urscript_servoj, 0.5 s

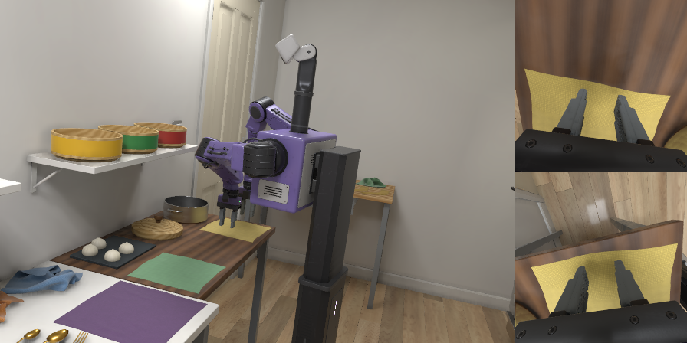R joints 121 2 -26 107 -134 30 10, 420 -410 851, 0 -1 -100, -99 -11 0, 40. L joints 87 -22 62 62 -58 -77 21, 395 -183 853, 0 1 -100, 99 11 0, 41. Torso joints 813. Base. Camera -567 1549 1457, 43 -88 -18, -88 -45 11
servoj([2.1043, 0.0326, -0.4462, 1.8639, -2.3453, 0.5232, 0.1802]) # right
rq_move(148) # right
servoj([1.5108, -0.3800, 1.0800, 1.0902, -1.0151, -1.3411, 0.3613]) # left
rq_move(143) # left
set_torso([0.813])
set_base([0.000, 0.000, 0.0000])

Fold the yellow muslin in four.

servoj([2.0398, 0.0705, -0.4166, 1.8187, -2.3150, 0.4760, 0.1728]) # right
servoj([1.3947, -0.3790, 1.1119, 1.0281, -1.1278, -1.3621, 0.3567]) # left
